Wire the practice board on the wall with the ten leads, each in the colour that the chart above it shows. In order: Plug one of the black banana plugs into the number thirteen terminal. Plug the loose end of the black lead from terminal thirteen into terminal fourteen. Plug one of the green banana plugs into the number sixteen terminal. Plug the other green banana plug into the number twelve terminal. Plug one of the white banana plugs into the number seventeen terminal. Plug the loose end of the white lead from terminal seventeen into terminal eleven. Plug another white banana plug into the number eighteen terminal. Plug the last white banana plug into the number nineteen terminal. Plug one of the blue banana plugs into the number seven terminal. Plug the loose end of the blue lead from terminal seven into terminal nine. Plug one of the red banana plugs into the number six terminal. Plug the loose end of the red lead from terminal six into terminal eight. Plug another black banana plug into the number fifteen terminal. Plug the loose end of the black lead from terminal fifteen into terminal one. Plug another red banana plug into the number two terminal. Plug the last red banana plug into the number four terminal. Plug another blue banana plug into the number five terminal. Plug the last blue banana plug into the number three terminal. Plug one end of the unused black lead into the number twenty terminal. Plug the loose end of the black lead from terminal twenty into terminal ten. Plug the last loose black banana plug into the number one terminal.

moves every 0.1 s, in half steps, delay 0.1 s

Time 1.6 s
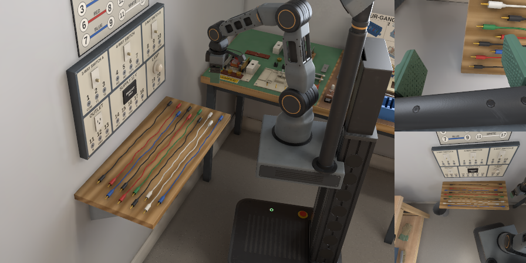C538 R520765680500600500483500401094e579676634

hold
B500500502
B500500507
B500500514
B500500521
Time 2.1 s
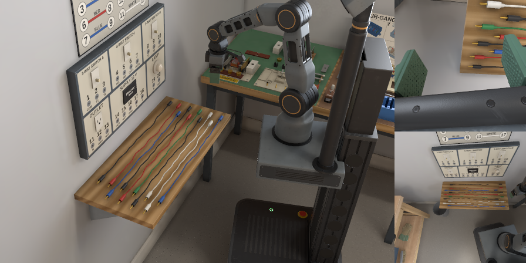C538 R520765679500600500484500401094e579676634

B500500527
B500500534
R499500498 B500500540
B500500546
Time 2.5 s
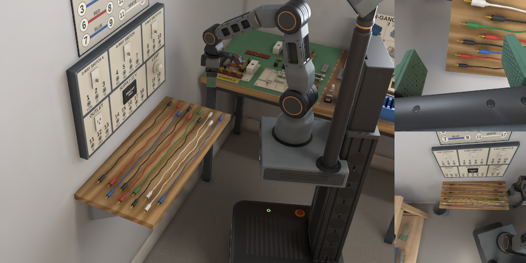C538 R515765671500600500493500400094e578676632

B500500551
B500500556
B500500560
B500500565
